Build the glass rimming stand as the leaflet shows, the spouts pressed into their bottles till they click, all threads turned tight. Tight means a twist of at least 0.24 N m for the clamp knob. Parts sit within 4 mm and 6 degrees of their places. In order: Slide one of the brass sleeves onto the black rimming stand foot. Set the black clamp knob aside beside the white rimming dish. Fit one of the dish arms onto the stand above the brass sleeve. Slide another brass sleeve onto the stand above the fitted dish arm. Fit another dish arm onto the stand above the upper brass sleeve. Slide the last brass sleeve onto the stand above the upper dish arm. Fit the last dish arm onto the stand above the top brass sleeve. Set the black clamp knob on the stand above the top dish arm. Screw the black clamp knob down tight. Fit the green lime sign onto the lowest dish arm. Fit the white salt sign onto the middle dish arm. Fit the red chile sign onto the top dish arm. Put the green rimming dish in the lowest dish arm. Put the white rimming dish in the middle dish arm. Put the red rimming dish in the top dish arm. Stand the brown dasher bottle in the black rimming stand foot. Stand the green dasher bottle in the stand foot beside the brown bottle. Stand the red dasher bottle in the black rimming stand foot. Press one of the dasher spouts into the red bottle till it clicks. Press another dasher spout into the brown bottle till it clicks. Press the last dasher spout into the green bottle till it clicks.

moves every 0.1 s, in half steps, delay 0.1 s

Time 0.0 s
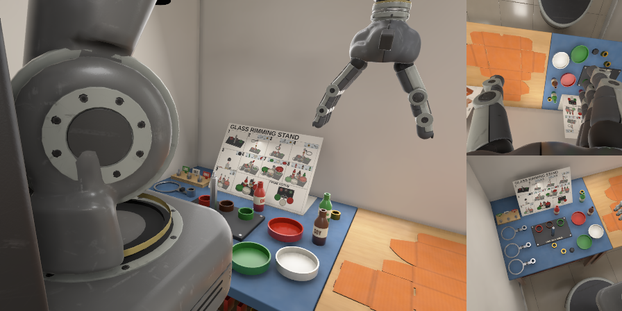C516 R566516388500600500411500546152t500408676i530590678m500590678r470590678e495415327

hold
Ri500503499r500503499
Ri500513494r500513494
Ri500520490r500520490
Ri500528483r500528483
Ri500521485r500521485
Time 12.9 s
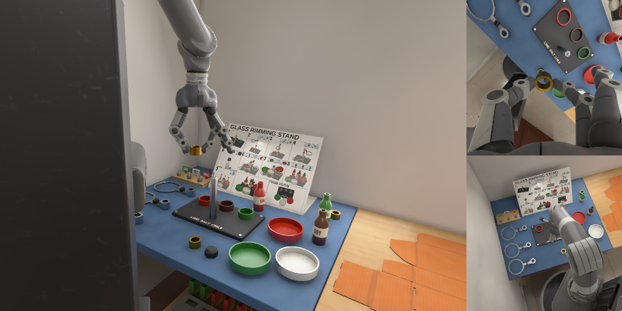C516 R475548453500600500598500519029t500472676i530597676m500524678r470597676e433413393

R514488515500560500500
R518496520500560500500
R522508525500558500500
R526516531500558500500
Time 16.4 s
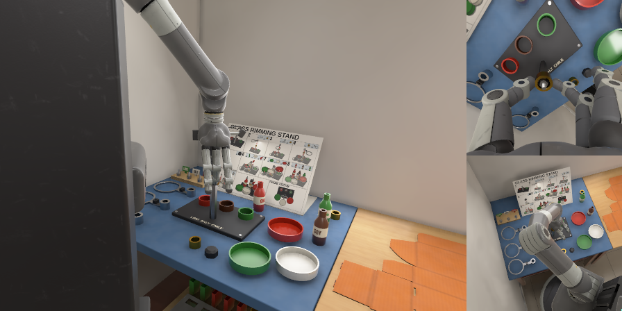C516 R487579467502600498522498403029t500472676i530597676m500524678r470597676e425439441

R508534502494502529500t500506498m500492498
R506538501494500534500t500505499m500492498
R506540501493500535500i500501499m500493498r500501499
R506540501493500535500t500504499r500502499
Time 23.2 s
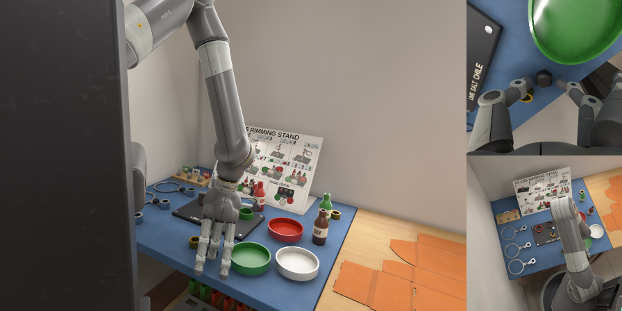C516 R490614422482598499505500400043t500466676i530624657m500532678r470625657e471454444

Rt500505500m500495500
Rt500505500m500495500
Rt500505500m500495500
Rt500505500m500495500
Rt500503499i500499501m500495498r500499501
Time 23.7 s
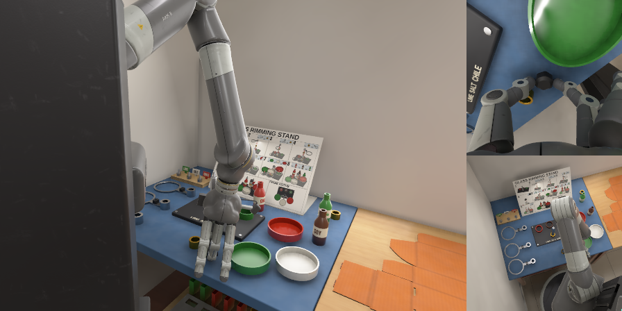C516 R490614422482598499505500400033t500471676i530624657m500527678r470625657e472454444

R500500500t500507498i500495504m500487496r500494505
R501482498t500512496i500493506m500480493r500493506
R505460496500498500500t500513496i500492506m500480493r500492506
R524446484500490500500t500514496i500492506m500479493r500492506
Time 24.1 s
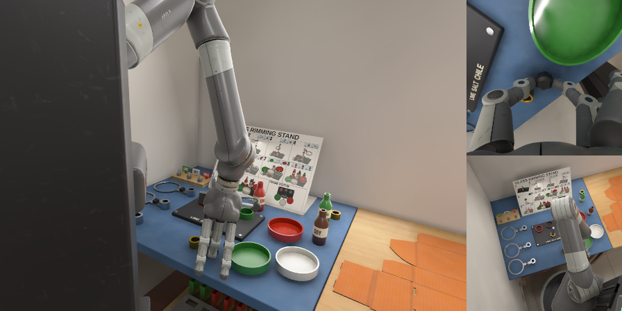C516 R491610422482598500505500400030t500472676i530618662m500525678r470618663e469451442

R544444468500480500500i500492506r500492506
R564464454500474500500i500492505r500492505
R578486446499468502500i500492505r500492505
R582498444499466502500i500492505r500492505
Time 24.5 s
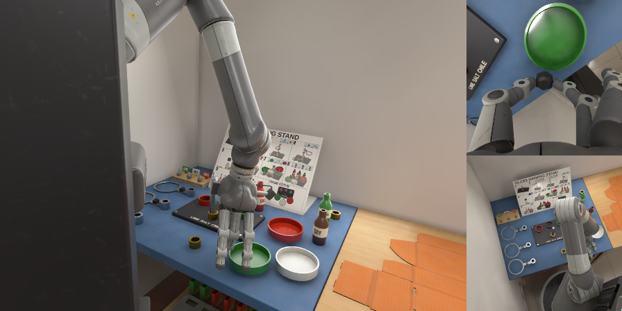C516 R504601413483598496525501403030t500472676i530608669m500525678r470608669e473446436

R582502444498466499500i500492505r500492505
R582500444498466499500i500492504r500492505
R582500444500466500500i500491504r500494503
R581502446500466500500
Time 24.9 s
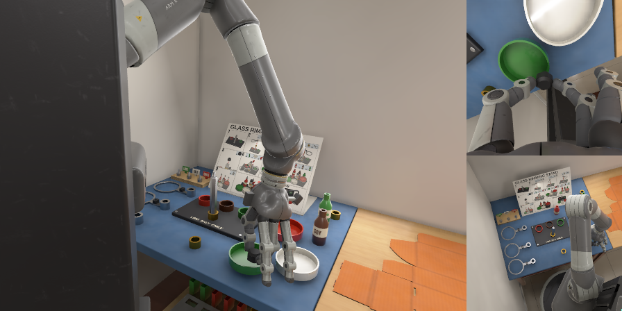C516 R523602400484598492550501413030t500472676i530598674m500525678r470599675e486451431

R576506445500468500500
R561526455501474498500i500498501r500498501
R544548468499480497500
R525548485
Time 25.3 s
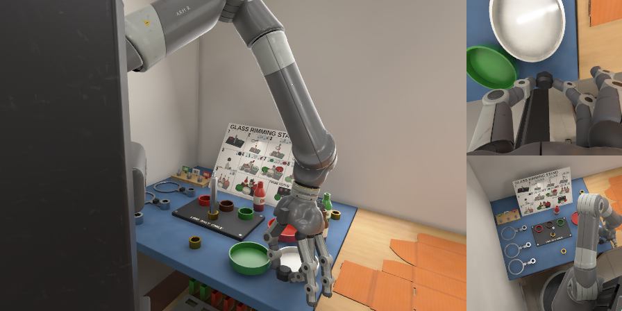C516 R537608390486598489567501425030t500472676i530595676m500525678r470596676e498458425

R508538498
R500526500501500498500
R497516501t500510497m500484495
Rt500503499m500494499
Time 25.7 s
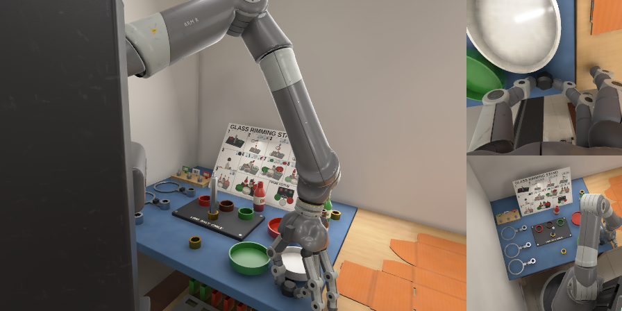C516 R538614390486598489567501426030t500472676i530594676m500525678r470596676e501463425

Rt500499500m500501500
Rt500498500m500502500
Rt500497500m500503500
Rt500496500m500504500
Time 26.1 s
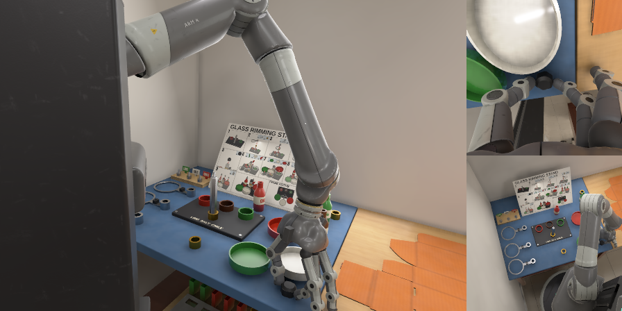C516 R538614390487598489567501426035t500470676i530595676m500528678r470596676e501463425

Rt500495500i500511494m500506500r500514492
Ri500517491m500506500r500517490
Ri500525485m500505500r500516490
R498486499500498500500i500516490r500516489
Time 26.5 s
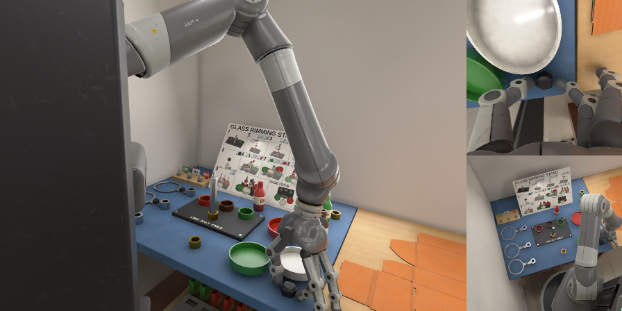C516 R538614390487598489567501426044t500465676i530611667m500533678r470611668e501463425

R497464501i500512491r500513490
R487444513500492500500i500506495m500499500
R471430534500480500500t500501500i500505495m500499500r500504496
R452434550501466498500t500502499i500502498m500497499r500503497
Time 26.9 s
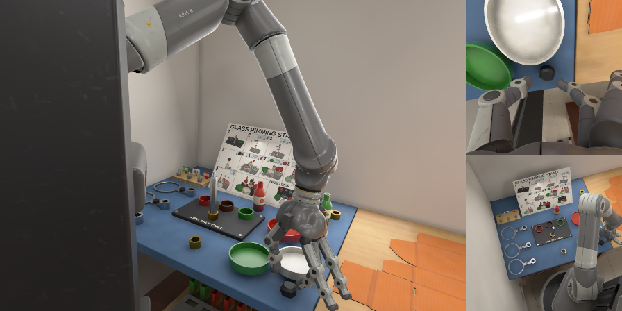C516 R535602393488599488573500432046t500465676i530623658m500534678r470620661e493453426

R436450565501456498500t500507498i500497503m500490498r500502498
R430462570502452501500t500503500i500501500m500497500r500504496
R431466573502452501500t500499501i500501499m500501501
R431466573502452501500r500505496
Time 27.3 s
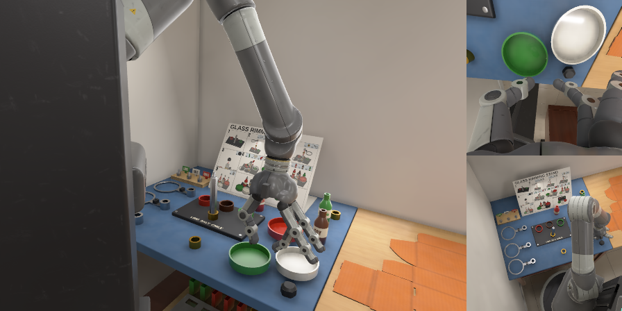C516 R520593408494599487592500462038t500468675i530623659m500529677r470619662e474439428

R429466572502450501500i500503498
R429466572503452499500i500504496r500505496
R431466573503452499500t500499500i500502498m500501500r500504496
R431466573502452501500i500501499r500502498
